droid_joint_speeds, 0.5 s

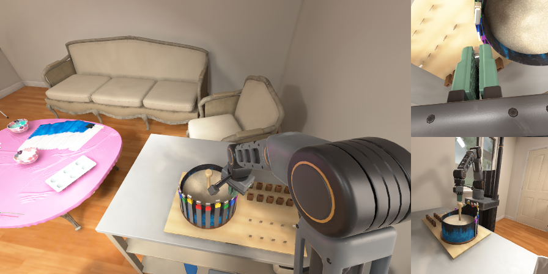R joints -21 16 121 0 43 -124, 414 139 985, 0 1 -100, 57 82 1, 5. Torso joints 538. Base. Camera 23 180 1574, 74 12 -66, 16 -99 0

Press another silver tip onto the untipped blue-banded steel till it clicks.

[0.00, 0.07, 0.02, 0.00, -0.09, 0.00, 1.00, 0.000, 0.000, 0.000, 0.000]
